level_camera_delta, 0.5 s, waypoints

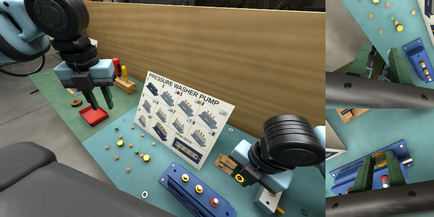R 232 401 127, 0 100 1, 61 1 -79, 22. L -174 231 266, 0 100 -1, 100 0 10, 32. Base. Camera 545, 0 68 73, 100 0 0

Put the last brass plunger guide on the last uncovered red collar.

R426508451500495500489 L500500500 B500500500
